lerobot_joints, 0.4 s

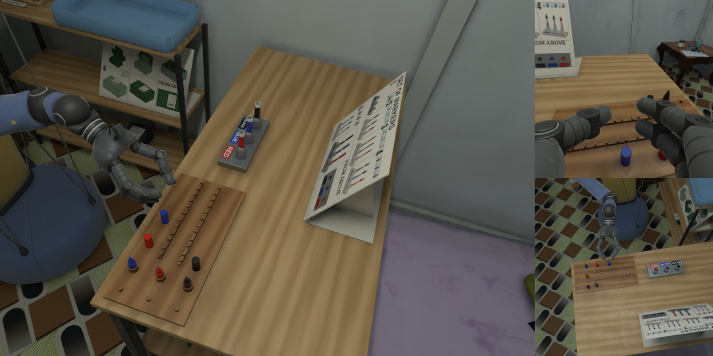R joints 1 13 -29 108 44 -43 91, 799 -204 144, 88 -21 -43, -24 -97 -2, 31, tips 0 -27 176, 15 26 178, -15 26 178. Torso joints 877. Base. Camera 1149 -723 886, -12 64 -76, 96 28 8
{"j1.pos": 1.3, "j2.pos": 13.3, "j3.pos": -28.9, "j4.pos": 108.4, "j5.pos": 43.9, "j6.pos": -43.0, "j7.pos": 91.2, "grip.pos": 20, "thumb_x.pos": 0.0, "thumb_y.pos": -27.4, "thumb_z.pos": 176.3, "index_x.pos": 15.2, "index_y.pos": 25.6, "index_z.pos": 177.9, "middle_x.pos": -15.2, "middle_y.pos": 25.8, "middle_z.pos": 178.1, "t1.pos": 876.6, "forward.pos": 0.0, "left.pos": 0.0, "turn_left.pos": 0.0}

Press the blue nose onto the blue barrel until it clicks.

{"j1.pos": -4.3, "j2.pos": 25.2, "j3.pos": -16.5, "j4.pos": 113.2, "j5.pos": 11.8, "j6.pos": -48.7, "j7.pos": 114.2, "grip.pos": 20, "thumb_x.pos": 0.0, "thumb_y.pos": -27.5, "thumb_z.pos": 176.2, "index_x.pos": 15.2, "index_y.pos": 25.7, "index_z.pos": 177.9, "middle_x.pos": -15.2, "middle_y.pos": 25.6, "middle_z.pos": 177.4, "t1.pos": 876.4, "forward.pos": 0.0, "left.pos": 0.0, "turn_left.pos": 0.0}
